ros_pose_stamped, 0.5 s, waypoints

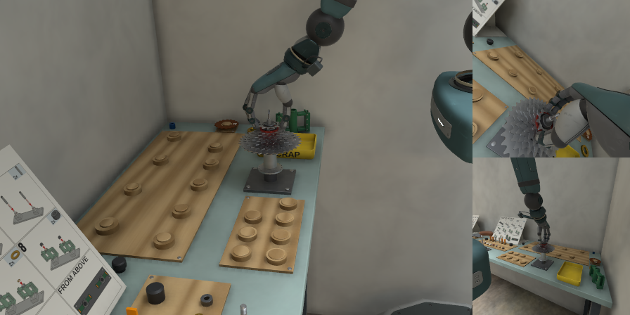R 491 1 147, 1 1 -100, 100 -4 1, 45, tips 15 16 124, 24 75 125, 7 76 125. Base. Camera 329 951 533, 22 -87 -44, -97 -22 -5
pose: {position: {x: 0.4906, y: 0.0009, z: 0.1470}, orientation: {x: 0.723, y: 0.691, z: 0.007, w: 0.001}}
gripper: {position: 0.0448}
thumb: {thumb_x: 0.0146, thumb_y: 0.0157, thumb_z: 0.1244}
index: {index_x: 0.0241, index_y: 0.0747, index_z: 0.1255}
middle: {middle_x: 0.0066, middle_y: 0.0763, middle_z: 0.1252}
base: {forward: 0.0000, left: 0.0000, turn_left: 0.000}

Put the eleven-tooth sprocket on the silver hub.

pose: {position: {x: 0.4914, y: 0.0001, z: 0.1423}, orientation: {x: 0.722, y: 0.691, z: 0.007, w: 0.001}}
gripper: {position: 0.0304}
thumb: {thumb_x: 0.0158, thumb_y: 0.0204, thumb_z: 0.1235}
index: {index_x: 0.0231, index_y: 0.0722, index_z: 0.1246}
middle: {middle_x: 0.0066, middle_y: 0.0753, middle_z: 0.1248}
base: {forward: 0.0001, left: 0.0000, turn_left: 0.000}
